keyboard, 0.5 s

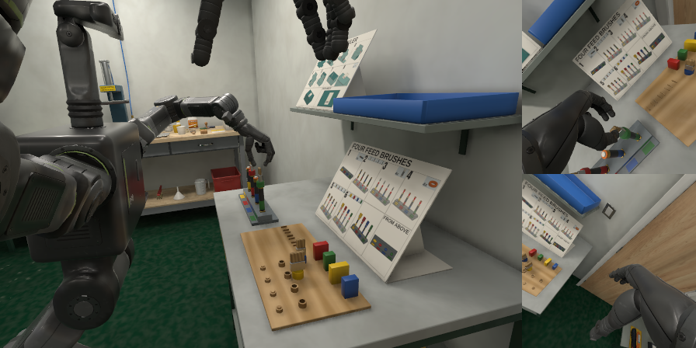R 7 -36 287, 0 100 0, 98 0 21, 96, tips 15 -12 123, 21 106 124, 4 106 125, -13 107 122, -28 104 102. L -20 240 969, 0 100 0, -100 0 2, 25, tips 15 -28 124, 24 -67 125, 6 -67 125, -10 -40 66, -21 -40 59. Base. Camera 462, -2 28 96, 100 7 0

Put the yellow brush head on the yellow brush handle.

L> d21 f9 s89 e20 x13 thumb 1 -10 -2 index -1 5 -1 middle 0 5 -2 ring 0 0 -2 little 0 0 -2
